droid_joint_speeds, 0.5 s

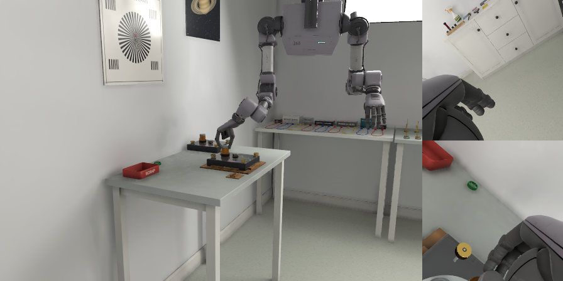R joints 3 -3 75 -40 -85 102, 398 -361 92, 0 -1 -100, -10 -100 1, 25, tips 12 25 124, 22 64 124, 5 67 124, -12 43 56, -28 40 51. L joints -30 4 133 2 -66 3, 310 279 215, 0 0 -100, -100 0 0, 96, tips 15 12 123, 26 -105 124, 5 -107 125, -16 -106 122, -40 -102 103. Torso joints 678. Base. Camera 1988 88 434, -93 -30 -19, -31 95 0

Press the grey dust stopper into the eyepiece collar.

[0.01, 0.00, -0.06, 0.00, 0.05, 0.03, 0.90, 0.000, 0.002, 0.000, 0.000, 0.000, 0.000, 0.000, 0.000, 0.000, 0.000, 0.000, 0.000, 0.000, 0.000, 0.000, 0.00, 0.00, 0.01, 0.00, 0.00, 0.00, 0.00, 0.000, 0.000, 0.000, 0.000, 0.000, 0.000, 0.000, 0.000, 0.000, 0.000, 0.000, 0.000, 0.000, 0.000, 0.000, -0.001, 0.000, 0.000, 0.000]
